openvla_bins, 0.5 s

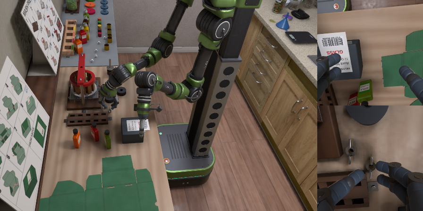R -278 3 1579, -9 71 70, 98 -5 18, 18, tips 0 -18 145, 12 17 147, -12 17 146. L -78 95 1323, -9 71 69, -2 70 -72, 90, tips 0 54 146, 12 -53 147, -12 -52 146. Base. Camera 1170, 9 -71 -69

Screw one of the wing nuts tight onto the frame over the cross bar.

125 144 142 127 127 126 37 128 128 128 128 128 128 128 128 128 128 128 128 128 128 128 183 128 128 128 128 128 128 128 128 128 128 128 128
